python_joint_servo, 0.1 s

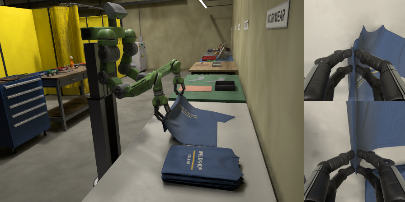R joints 23 -16 64 69 130 140 105, 481 -348 953, 15 0 -99, 99 0 15, 1, tips 18 -5 146, 18 12 147, -18 10 147, -18 -6 147. L joints 9 -23 67 73 128 139 -62, 483 256 952, 16 0 -99, 99 0 16, 1, tips 18 6 146, 18 -10 147, -18 -9 147, -18 7 147. Torso joints 756. Base. Camera 805 -1618 1448, -28 92 -28, 96 28 -5
right.servo_j([0.394, -0.285, 1.125, 1.205, 2.267, 2.438, 1.832])
right.gripper.move(0.001)
right.move_thumb(0.018, -0.005, 0.146)
right.move_index(0.018, 0.012, 0.147)
right.move_middle(-0.018, 0.010, 0.147)
right.move_ring(-0.018, -0.006, 0.147)
left.servo_j([0.161, -0.394, 1.170, 1.276, 2.234, 2.432, -1.082])
left.gripper.move(0.001)
left.move_thumb(0.018, 0.006, 0.146)
left.move_index(0.018, -0.010, 0.147)
left.move_middle(-0.018, -0.009, 0.147)
left.move_ring(-0.018, 0.007, 0.147)
torso.move(0.756)
base.move(0.000, 0.000, 0.000)

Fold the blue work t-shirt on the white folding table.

right.servo_j([0.419, -0.363, 1.101, 1.283, 2.320, 2.376, 1.853])
right.gripper.move(0.000)
right.move_thumb(0.018, 0.018, 0.132)
right.move_index(0.018, -0.025, 0.124)
right.move_middle(-0.018, -0.025, 0.124)
right.move_ring(-0.018, 0.028, 0.123)
left.servo_j([0.171, -0.470, 1.123, 1.381, 2.285, 2.365, -1.044])
left.gripper.move(0.000)
left.move_thumb(0.018, -0.018, 0.132)
left.move_index(0.018, 0.025, 0.124)
left.move_middle(-0.018, 0.025, 0.124)
left.move_ring(-0.018, -0.028, 0.123)
torso.move(0.755)
